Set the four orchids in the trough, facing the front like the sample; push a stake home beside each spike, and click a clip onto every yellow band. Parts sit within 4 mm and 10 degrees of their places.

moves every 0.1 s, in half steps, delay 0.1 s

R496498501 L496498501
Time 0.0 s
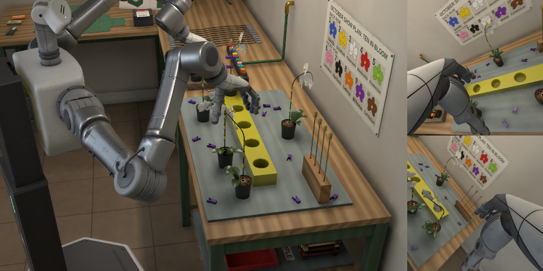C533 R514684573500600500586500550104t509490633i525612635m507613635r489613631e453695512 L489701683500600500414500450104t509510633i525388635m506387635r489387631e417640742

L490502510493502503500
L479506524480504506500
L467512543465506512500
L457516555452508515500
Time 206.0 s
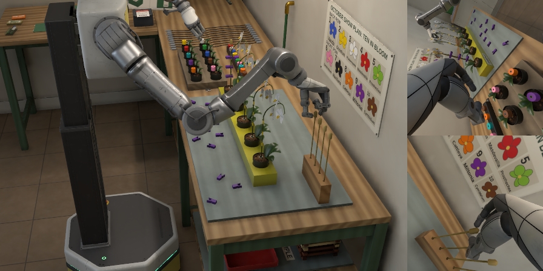C533 R587722630514594468591500541011t516531623i518570624m507547580r489543572e487722627 L488734833549587512476500597013t516470623i518429624m507453580r489456571e390640875

hold
Rt501506500i501495500
Rt501506500i501495500
Rt501506500i501495500
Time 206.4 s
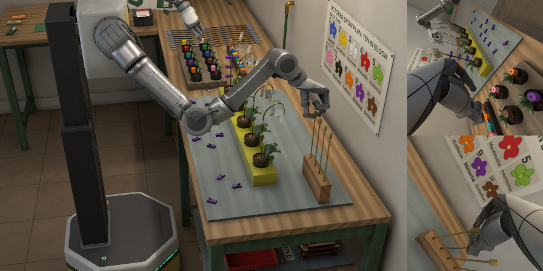C533 R587723630514594468591500541002t517537623i519565624m507547580r489543572e487723627 L488734833549587512476500597013t516470623i518429624m507453580r489456571e390640875

Rt500501500i500499500
R498494499t501505498i501494497m500500499r500500499
R498474499t501510495i502489494m500500497r500500497
R498452499t501514494i502486492m500500496
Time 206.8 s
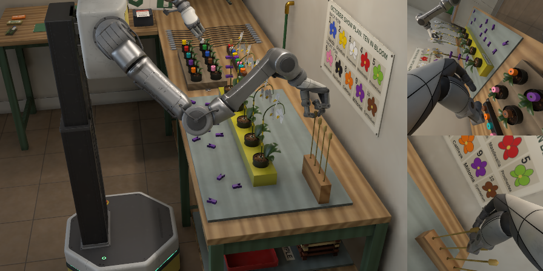C533 R587722630514594468591500541000t518539623i519563624m507547579r489543571e487723627 L488734833549587512476500597013t516470623i518429624m507453580r489456571e390640875

R498436501t501514494i502487493r500500497
R498430501t501514495m500500497r500500497
R498426499t501513495m500500497r500500497
R497426497500498500500t501513495m500500497r500500497
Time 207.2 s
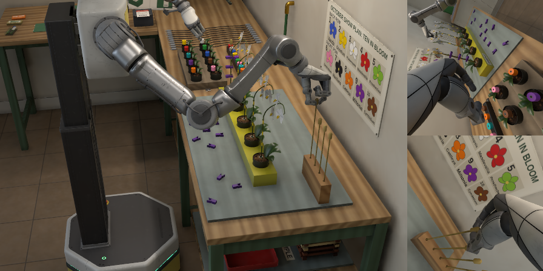C533 R587707631514594468591500541000t518540622i519562623m507547574r489543567e493714627 L488734833549587512476500597013t516470623i518429624m507453580r489456571e390640875

R488432487500488500500t501513495m500500497r500501497
R477438467501474502500t501513495m500500497r500501497
R455446440501458502500t501513495m500500497r500501497
R436454416502448499500t501513495m500501497r500501497
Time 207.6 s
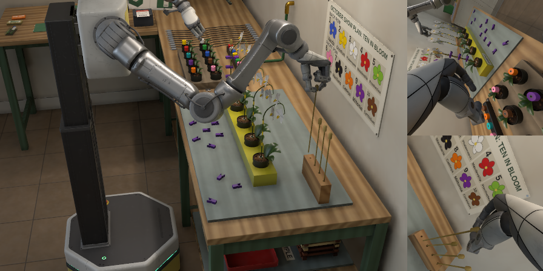C533 R584695627517594470585501552000t518540622i519562623m507547571r489544563e495708623 L488734833549587512476500597013t516470623i518429624m507453580r489456571e390640875

R422464403502442499500t501513495e441464396
R415468405501438502500t501513495m500501498r500501499e419444373
R406472419501438502500t501513495m500501499r500502499e406434374
R403476439502440501500t501513495e405434393
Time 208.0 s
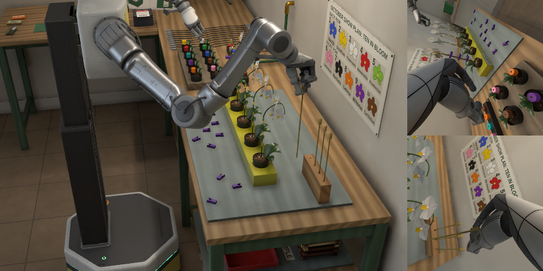C533 R569688608528594479556502583000t518540622i519562623m507548568r489545561e483700603 L488733832549587512476500597013t516470623i518429624m507453580r489456571e390640875

R401480470502442501500t501513495e409438413
R402486499502446501500t501513495e413444430
R410500536502456501500t501513495e427466451
R421516569503468503500t501513495
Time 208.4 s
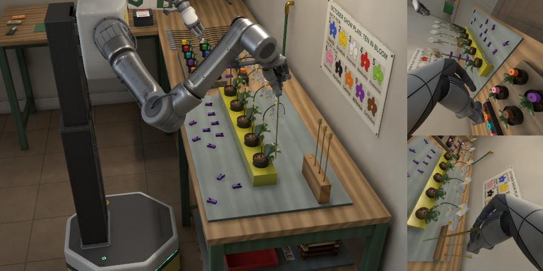C533 R549685604535593492520501598000t518540622i519562623m507549568r489547560e463688583 L488733832549587512476500597013t516470623i518429624m507453580r489456571e390641875

R439534597t501513495
R458546608t501513495
R480552605t501513495
R497552592502502501500t501513495
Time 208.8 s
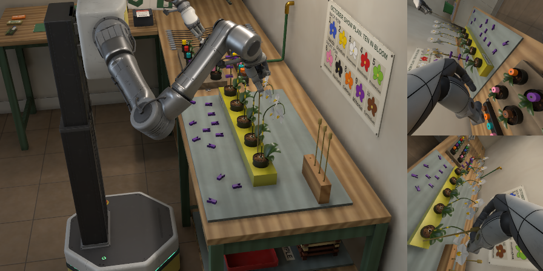C533 R539692624534594495510501600000t518540622i519562623m507549568r489547560e455692581 L488734833548587512476500597013t516470623i518429624m507453580r489456571e390641875

R509544564t500513495
R516532537502500499500t500513495
R510518516t500513495
Rt500513495
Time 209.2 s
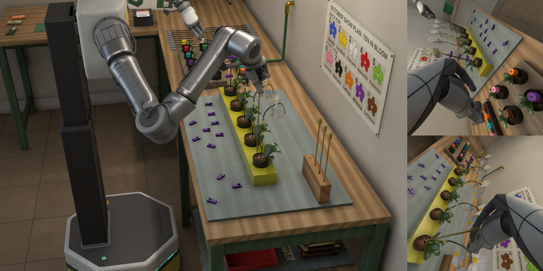C533 R541700636534594496510501599000t518540622i519562623m507549568r489547560e458698584 L488734833548587512476500597013t516470623i518429624m507453580r489456571e390641875

Rt500513495
Rt500513495
Rt500513495
Rt500513495 L498498501
Rt500513495
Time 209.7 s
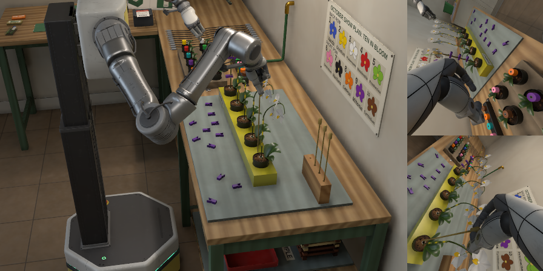C533 R541700636534594496510501599000t518540622i519562623m507549568r489547560e458699584 L488734833549587512476500597013t516470623i518429624m507453580r489456571e390641875

R499498502t500513495
Rt500513495
Rt500513495
Rt500513495
R498500499t500513495
R503504495t500513495
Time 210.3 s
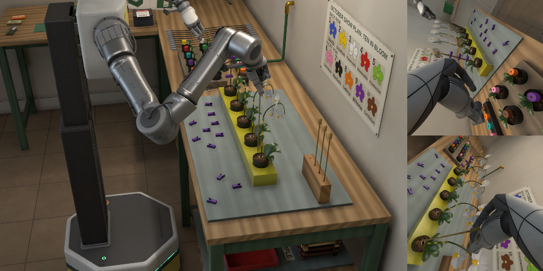C533 R541700636534594496510501599000t518540622i519562623m507549568r489547560e458699584 L488733833549587512476500597013t516470623i518429624m507453580r489456571e390641875

R510510491504500501500t500513495
R512516491t500513495
R510518491504500499500t500513495
R505518495t500513495
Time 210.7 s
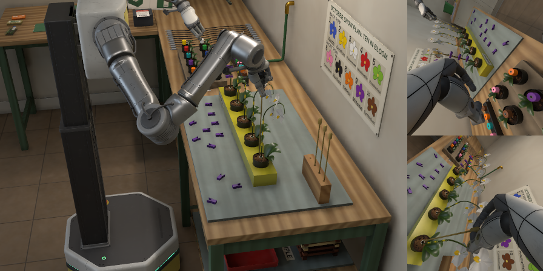C533 R543703635533594498510499599000t518540622i519562623m507549568r489547560e458700585 L488733833549587512476500597013t516470623i518429624m507453580r489456571e390641875

R499518496t500513495
R498514499t500513495
Rt500513495
Rt500513495
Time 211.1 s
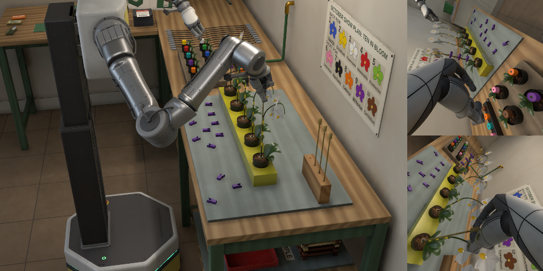C533 R544707634534594499510498599000t518540622i519562623m507549568r489547560e457703585 L488733833549587512476500597013t516470623i518429624m507453580r489456571e390641875

Rt500513495
Rt500513495
R498506499t500513495
R498520499t500513495
R498530501t500513495
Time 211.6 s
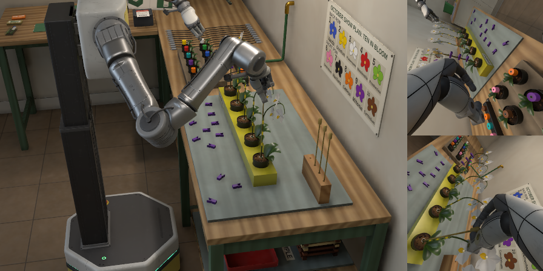C533 R544708634534594499510498599000t518540622i519562623m507549568r489547560e457704585 L488733833549587512476500597013t516470623i518429624m507453580r489456571e390641875

R498532501t500513495
R496524501t500513495
R496512499t500513495
Rt500513495
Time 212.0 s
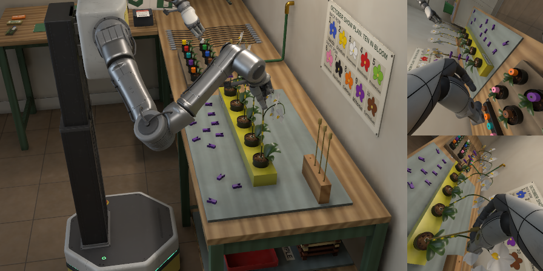C533 R544714634534594499510498599000t518540622i519562623m507549568r489547560e455706586 L488733833548587512476500597013t516470623i518429624m507453580r489456571e390641875

R498500501t500513495
Rt500513495
Rt500507498i501493497
Rt500500501i500499500
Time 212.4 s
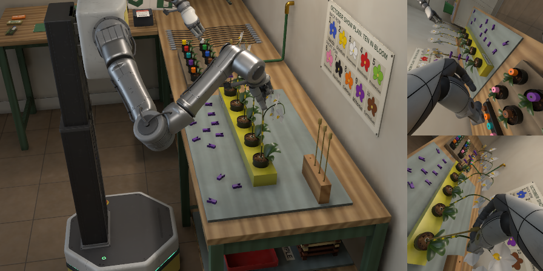C533 R544714634534594499510498599000t518540621i519562623m507549568r489547560e455706586 L488733833549587512476500597013t516470623i518429624m507453580r489456571e390641875

Rt500499500i500501500
hold
Rt500500499i500501499
Rt500499500i500501500
Rt499495500i499505500m500500501
Rt498489500i498509500m500499506r500498505
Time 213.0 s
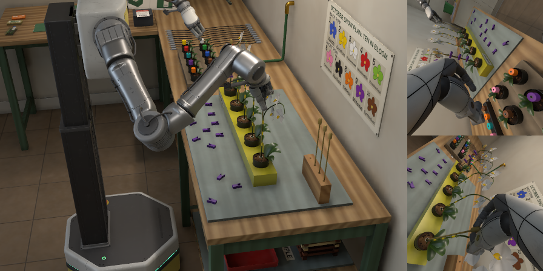C533 R544714634534594499510498599003t518538622i519565623m507549568r489547560e455707586 L488733833548587512476500597013t516470623i518429624m507453580r489456571e390641875

Rt498489500i499509500m500498508
Rm500498508r500499506
Rm500500506r500499506
Rm500501504r500499505
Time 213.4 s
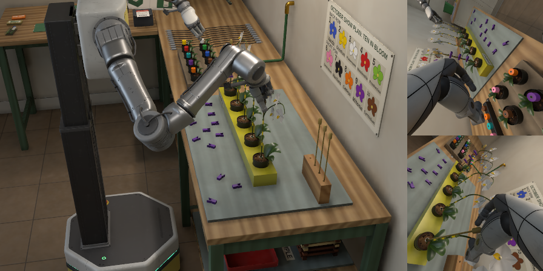C533 R544714634534594499510498599017t516527622i517574623m507546576r489545566e455707586 L488733833549587512476500597013t516470623i518429624m507453580r489456571e390641875

R493496496r500499504
R485494491498500501500
R478494489m500500501
R476492488496500501500
